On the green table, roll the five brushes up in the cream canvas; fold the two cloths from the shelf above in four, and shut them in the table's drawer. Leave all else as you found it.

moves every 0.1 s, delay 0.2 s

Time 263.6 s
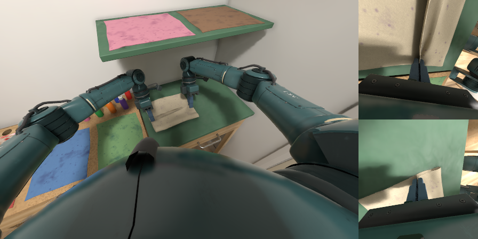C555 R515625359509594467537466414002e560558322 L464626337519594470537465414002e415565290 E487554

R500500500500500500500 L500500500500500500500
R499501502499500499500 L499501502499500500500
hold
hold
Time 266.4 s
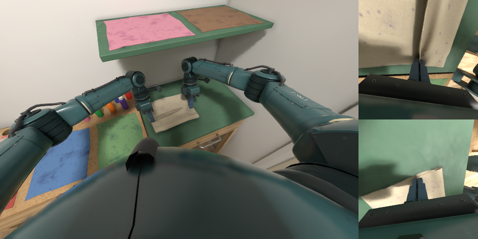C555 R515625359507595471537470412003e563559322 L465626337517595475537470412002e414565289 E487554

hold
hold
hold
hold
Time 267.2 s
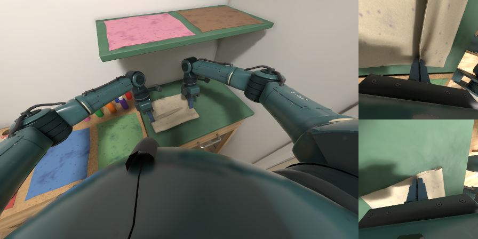C555 R515625359507595471537470412003e563559322 L465626337517595475537470412002e414565289 E487554

hold
hold
hold
hold
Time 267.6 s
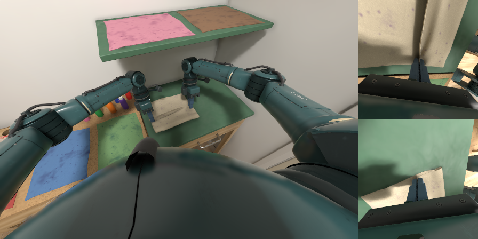C555 R515625359507595471537470412003e563559322 L465626337517595475537470412002e414565289 E487554

hold
hold
hold
hold
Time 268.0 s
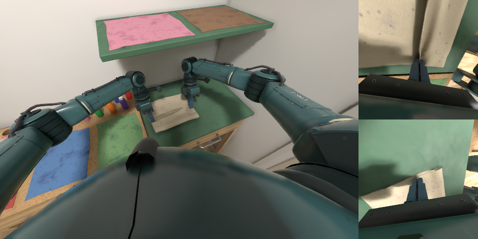C555 R515625359507595471537470412003e563559322 L465626337517595475537470412002e414565289 E487554

hold
hold
hold
hold
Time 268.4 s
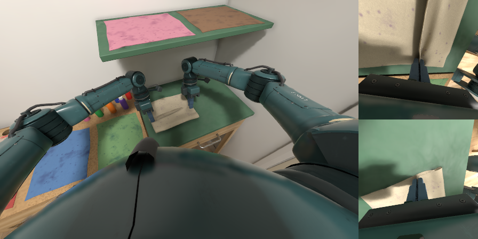C555 R515625359507595471537470412003e563559322 L465626337517595475537470412002e414565289 E487554

hold
hold
hold
hold
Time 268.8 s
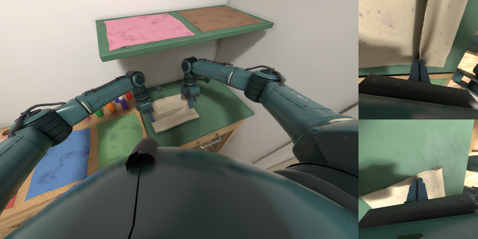C555 R515625359507595471537470412003e563559322 L465626337517595475537470412002e414565289 E487554

hold
R501502501501500501500 L499502500501500501500
R501501501502500501500 L499501500
R501500500502500501500 L499500500501500502500
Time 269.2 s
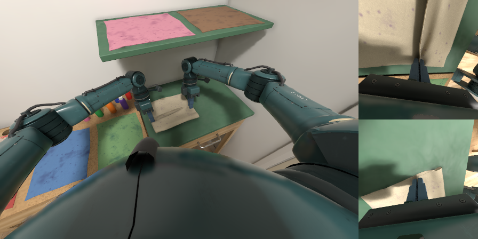C555 R515625359507595471537470412003e563559322 L465626337517595475537470412002e414565289 E487554

R502500500502500501500 L498500500502500502500
R503500501502500501500 L499500499
R504500501 L499500499501500501500
R504501500501500501500 L500500498501500501500
